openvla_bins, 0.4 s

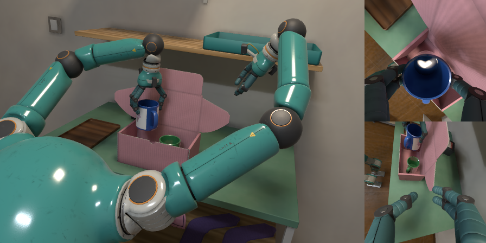R 187 -111 950, -46 55 70, 32 -63 71, 29, tips 0 -24 146, 12 22 147, -12 22 147. L -129 -50 1082, -14 88 46, 87 -12 48, 73, tips 0 49 145, 12 -42 146, -12 -41 146. Base. Camera 595, 9 -92 -38

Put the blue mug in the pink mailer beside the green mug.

128 128 128 128 128 128 59 128 128 128 128 128 128 128 128 128 124 140 139 128 126 127 118 128 128 128 128 128 128 128 128 128 128 128 128
